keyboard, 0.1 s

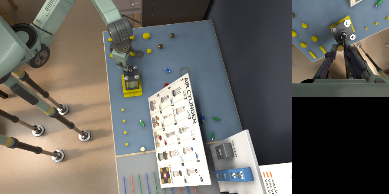R -71 918 467, 0 100 0, -33 0 -94, 19. Base. Camera 1938, 2 95 33, 100 -2 0

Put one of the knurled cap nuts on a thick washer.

> f4 x9
